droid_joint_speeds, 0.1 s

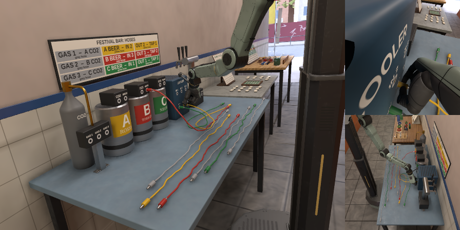R joints 42 21 59 -8 -55 77, 560 -413 866, 47 21 -86, -21 -91 -34, 0, tips 20 42 127, 24 69 130, 8 54 76, -14 52 68. Torso joints 838. Base. Camera 130 1064 1309, 32 -90 -31, -95 -31 -9

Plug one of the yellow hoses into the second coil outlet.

[0.06, -0.11, 0.17, 0.04, -0.04, -0.08, 1.00, 0.000, 0.000, 0.000, 0.000, 0.000, 0.000, 0.000, 0.000, 0.000, 0.000, 0.000, 0.000, 0.000, 0.000, 0.000, 0.00]
